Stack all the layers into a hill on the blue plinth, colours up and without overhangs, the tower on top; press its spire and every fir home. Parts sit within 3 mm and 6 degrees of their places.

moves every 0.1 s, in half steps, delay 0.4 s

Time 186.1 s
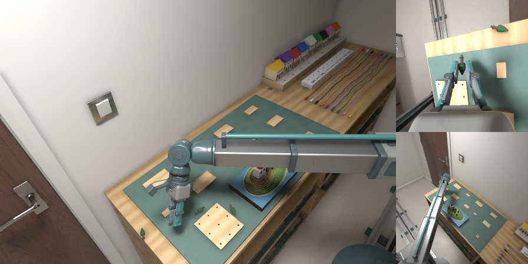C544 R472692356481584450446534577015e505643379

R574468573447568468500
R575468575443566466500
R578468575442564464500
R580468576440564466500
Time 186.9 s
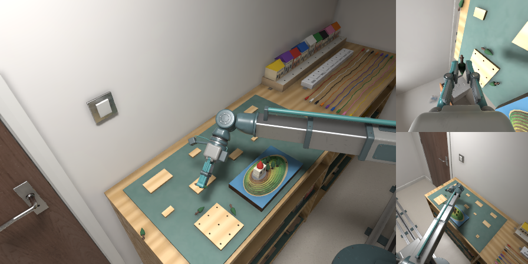C544 R498680383454556431533583545015e547647413

R589482568434552463500
R591486564431550462500
R595492561429548463500
R596496560429546463500
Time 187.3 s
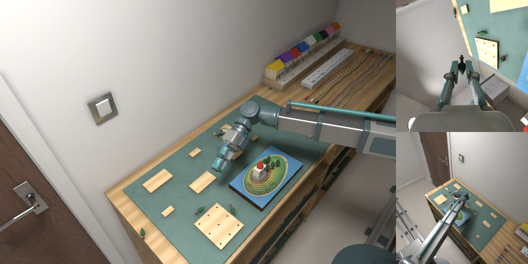C544 R513675395440540431558581497015e569650422

R601502560428544465500
R605508559426544466500
R617520558427542470500
R625536556433542476500
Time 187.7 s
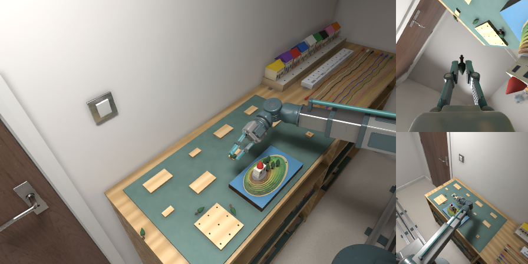C544 R529673406428527436566556449015e590655428

R626562547452536482500
R618586536471530489500
R591600523487520492500
R561598512494512495500
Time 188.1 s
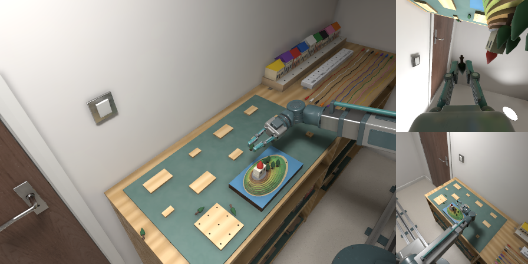C544 R549676416417515447555515418015e614662429

R529570504
hold
hold
hold
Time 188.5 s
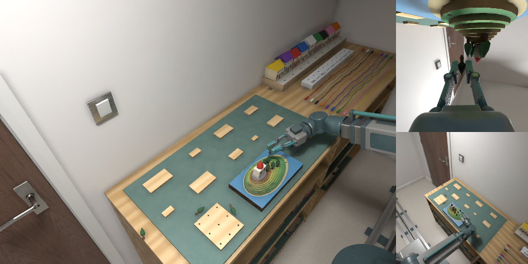C544 R566691421410513458542500409015e631675427

hold
R499506503502500499500
R499512503
R499516506503500501500
R499516503
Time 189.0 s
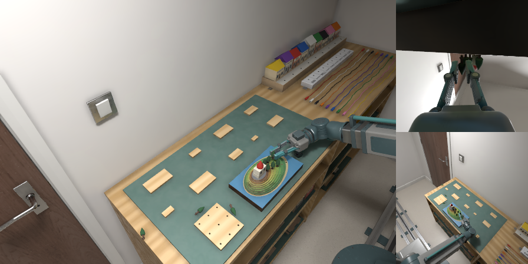C544 R567696421410514458542500409015e632678427

R499514503
R500512500
hold
hold
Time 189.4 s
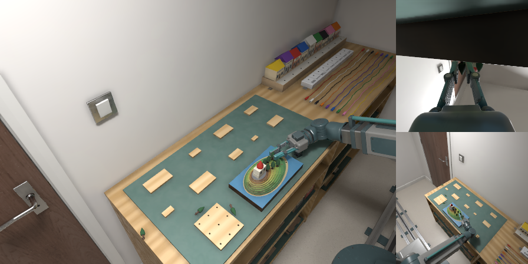C544 R567698422410514459542501409015e632679428

hold
R500508500
R500512500
R500516500
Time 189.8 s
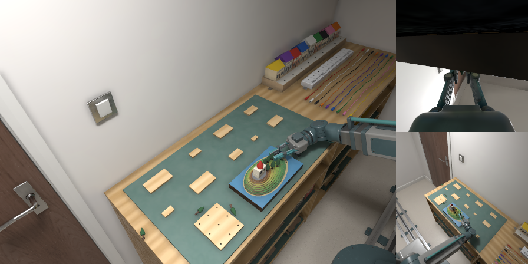C544 R567699422410514459542501409015e632681428

R500520500
hold
hold
R500512500
R500506500
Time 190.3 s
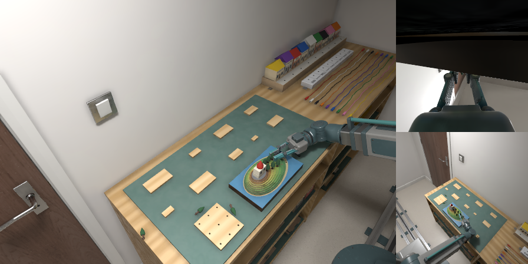C544 R567699422410513459542501409015e632682428

R500502500
R500498500
R500496500
hold
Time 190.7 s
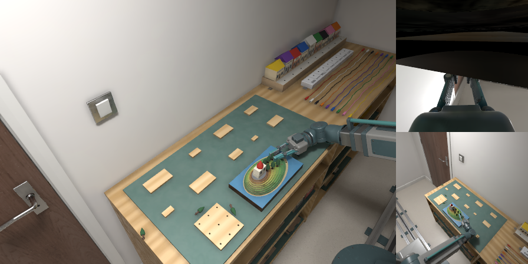C544 R567700422410511459542501409015e632682428

hold
hold
hold
R501502502
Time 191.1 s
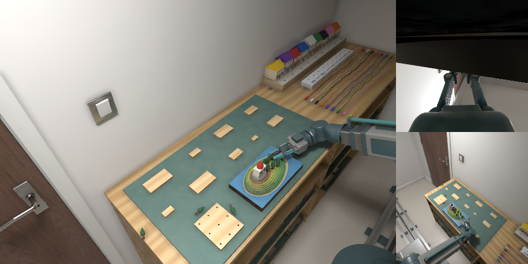C544 R567699422410514459542501409015e632681427

R501502502500500500510
R501502502500500500508
hold
hold
hold
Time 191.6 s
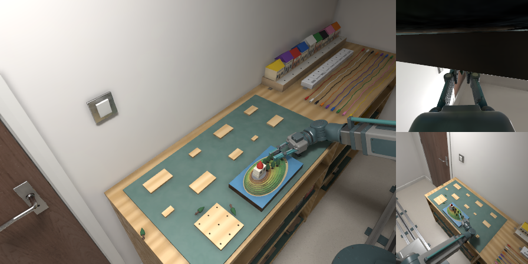C544 R567699422410514459542501409015e632681428

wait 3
R516480509
R521456517503498501500
R496426519511490505500
R451412514521480510500
R416426504542470515500
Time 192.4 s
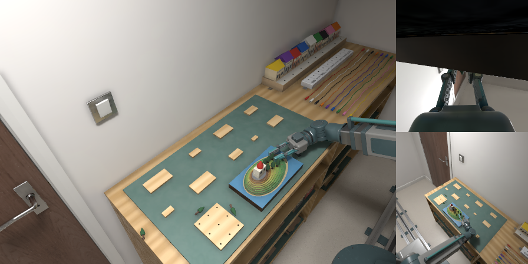C544 R567699422410514459542501409023e633680428

R401452492560462520503
R398476485573458525500
R398490482576458530500
R399498479577458532500
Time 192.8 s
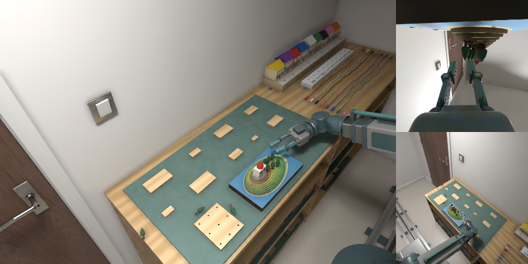C544 R565687425413515454548510413023e627669433

R399502476574456534500
R402506472574454534500
R403510471572452535500
R404512469571448537500
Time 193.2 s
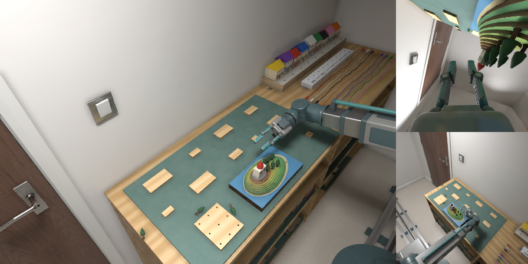C544 R547683423423526442562550439026e606662438

R403514464568446536500
R404516461565442536500
R406518457562440535503
R406520455560438534500
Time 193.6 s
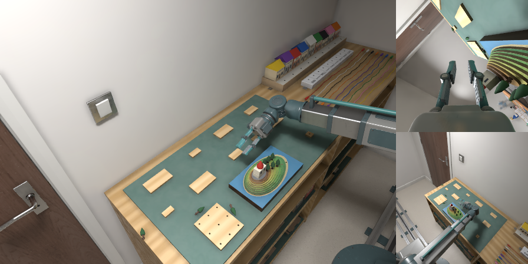C544 R530684418433538436559579485026e585658439

R405520453560436534500
R407520452557434534500
R407520452555432535500
R408522449552430535500
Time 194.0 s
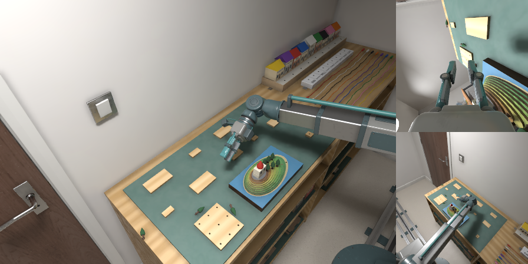C544 R514687411447551433538586535026e562654436

R408520446550428534500
R409520444549428532500
R409520444546426532500
R409520441545424530500
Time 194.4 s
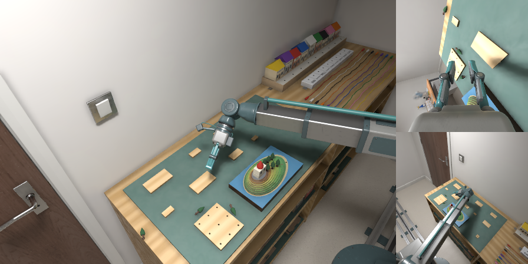C544 R500690404460563434506574567029e545652431

R410520438541420528503
R412518434540418526503
R413518433536418524503
R415516432535416522500
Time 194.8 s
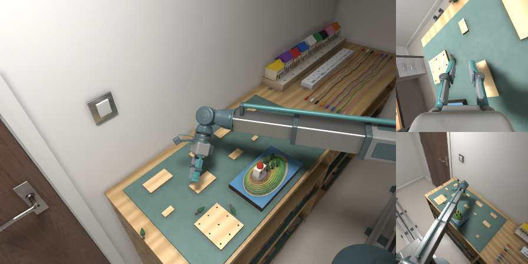C544 R482694394475577441456545577029e517648417

R416516429532414519500
R415516425531412518500
R416518422530412516500
R413522419527412515500
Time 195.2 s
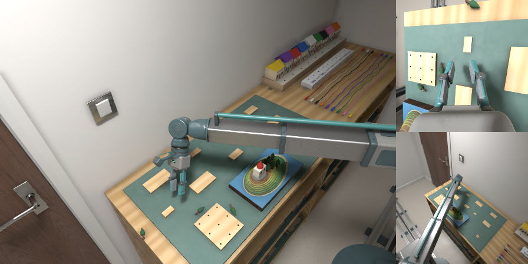C544 R467697383489587451418520554032e495647402

R415524417525416512500
R426532422518434509500
R440534432512458507500
R465526456505480504500
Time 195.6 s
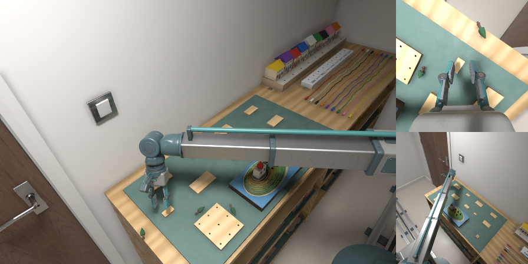C544 R452700370502594466400505508032e474646383

R483512478
hold
hold
R500500500
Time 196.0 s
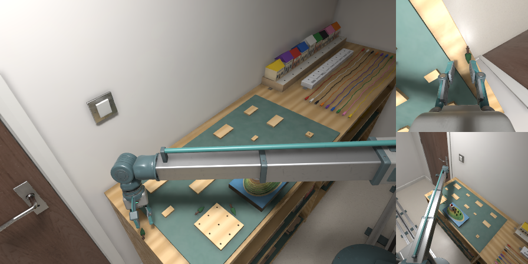C544 R440705358507597478404501472032e460649368

hold
R502510499500500500496
R501526497
R501538497
R501538497
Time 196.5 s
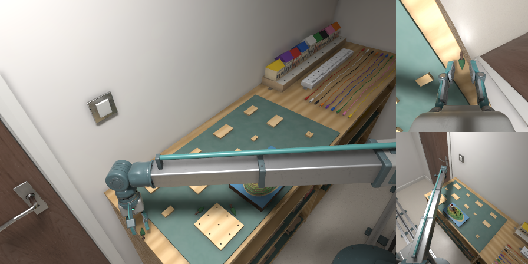C544 R439706356507597478405500470032e460650367

R501530497
hold
hold
R500500500
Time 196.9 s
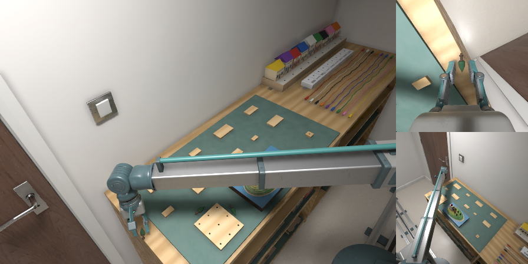C544 R439711355507597478405500470028e460654367

R500500500498500501472
hold
hold
hold
hold
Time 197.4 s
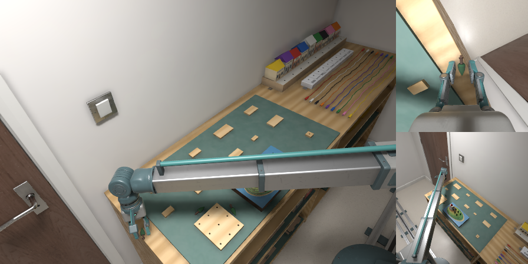C544 R439713355507597478405500470028e460656366

hold
hold
hold
hold
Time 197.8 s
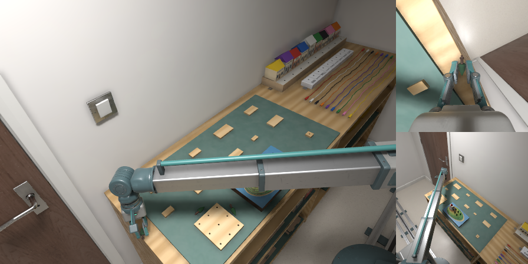C544 R439713355507597478405500470015e460656367

hold
R501474502
R506446505499504498500
R521422517494526492500
R540418531487550485500
R556428547481572479500
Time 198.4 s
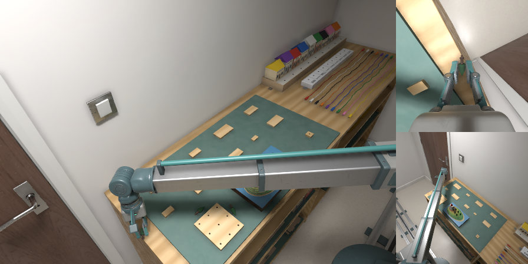C544 R439713355507597478405500470015e460656367

R563438557477580477500
R567450563477584477500
R570456568478584474500
R573462572476582472500
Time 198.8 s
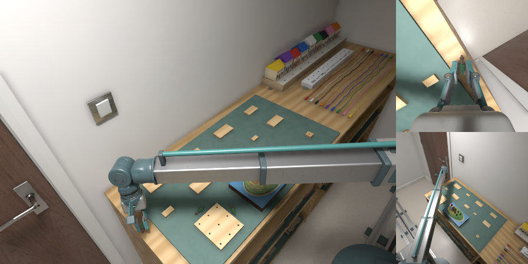C544 R442703357507596474402503482015e463647371

R574464570474582469500
R579466570473580467500
R585468568473578463500
R589470568470576460500
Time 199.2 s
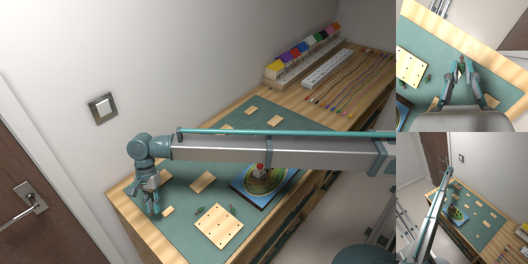C544 R455692369503590457408519534015e480640392

R593470565469574458500
R596472563468572456500
R599472561467570455500
R601472560465568451500
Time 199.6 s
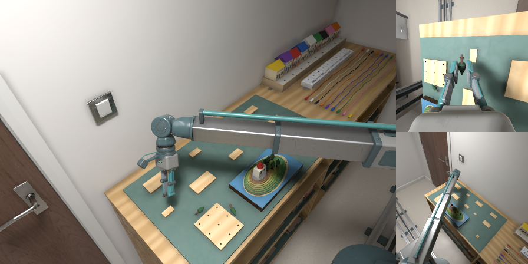C544 R467687380497584445434539564015e493639405

R603472559464568450500
R604474557461566449500
R606474554461564449500
R609476550458560449500
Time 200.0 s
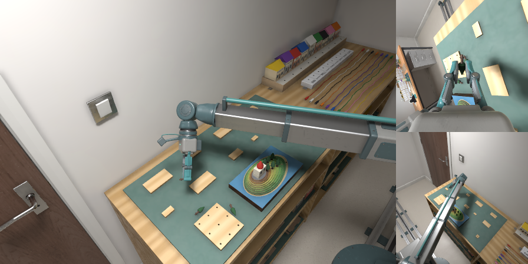C544 R485681392489572432484566573015e517640423

R609476547457558447500
R609478542455554444500
R607480536453552442500
R606480532451548442500
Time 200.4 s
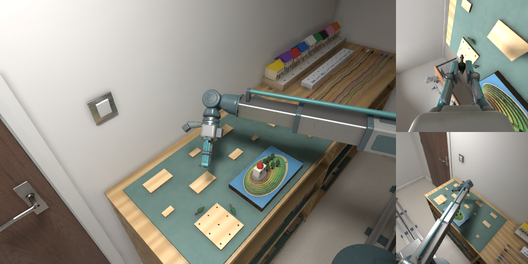C544 R503677401480560423531579553015e540642435

R607482529448546441500
R610484527445544441500
R612488523445540441500
R617496522444538442500
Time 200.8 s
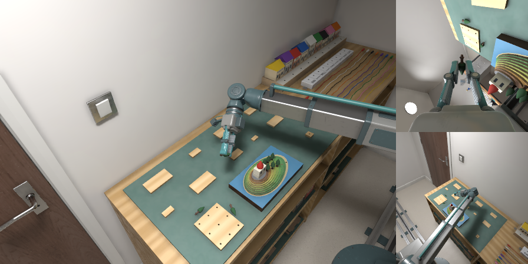C544 R522673408470546416568572516015e562646443

R622504523444536442500
R629528523447536451500
R630552521456532460500
R621586515470528474500
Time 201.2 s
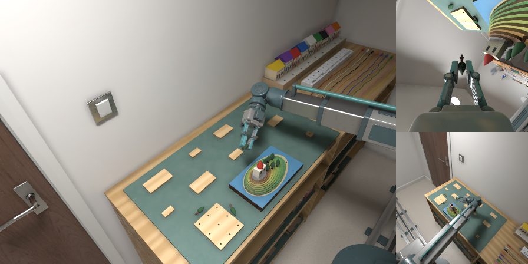C544 R540670413461530413587543476015e584652447

R603608510483520485500
R572616507493514493500
R544606504
R520572501501502497500
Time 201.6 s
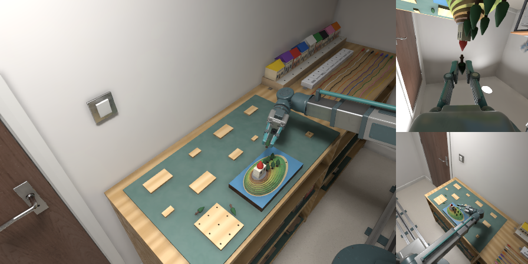C544 R560674416451517414587511452015e604660447

R507538500
hold
R500502500502500499500
hold
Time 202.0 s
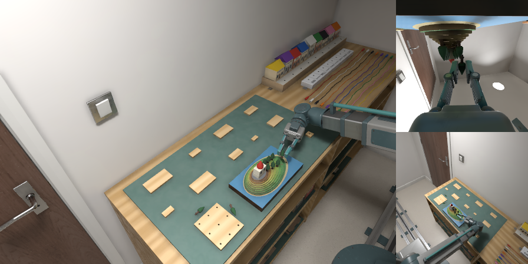C544 R574692418443513419582500443015e621677445

hold
R500506500502500503500
R502514499504500507500
R502520499
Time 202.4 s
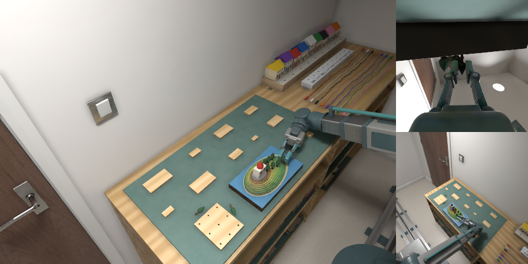C544 R575697418444514419582500443015e621680445

R502520499
R500514500
hold
hold
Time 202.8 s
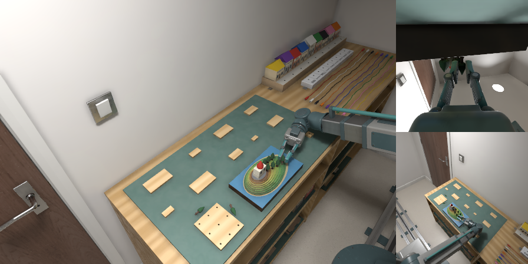C544 R575698418443514419582503443015e621682445

R500506500500500500500
R500512500
R500516500
R500518500
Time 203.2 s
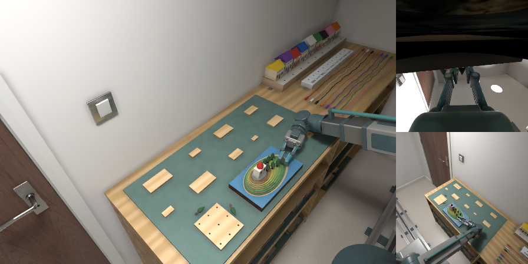C544 R575700418443514419582504443015e621683445

hold
hold
R500510500
R500504500
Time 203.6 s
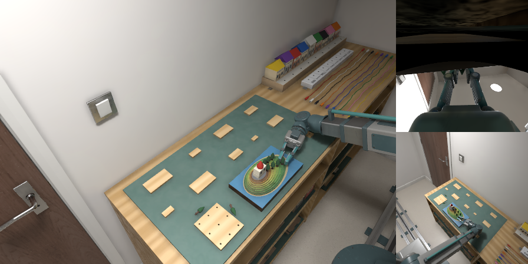C544 R575701418443512419582504443015e622685445

R500500500
R500496500
hold
R500496500
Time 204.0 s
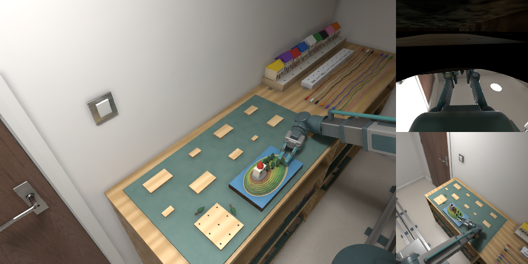C544 R575701418443512419582504443015e622685445

hold
hold
hold
hold
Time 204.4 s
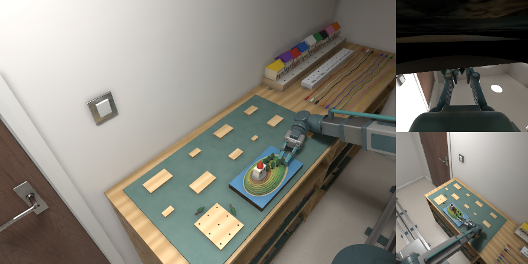C544 R575700417443514419582504443015e621683445

R500502500500500500510
R500502500500500500508
hold
hold
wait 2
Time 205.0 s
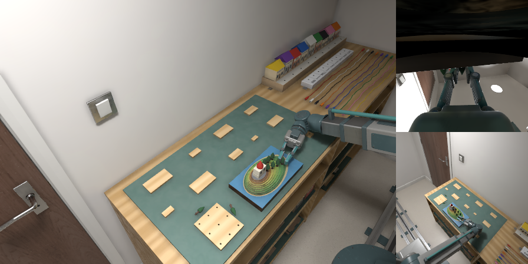C544 R575700417443514419582504443019e622683445

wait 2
R511480517
R517456529504498499500
R510422525521490498500
R491400508540480495500
R464392483557470491500
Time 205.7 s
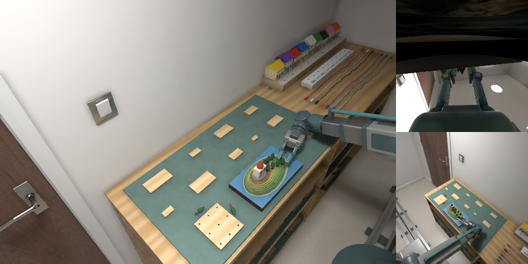C544 R575700418443514419582504443023e622683445

R445396465568464490500
R426408448574460488500
R415418439578460490500
R405432431580458489500
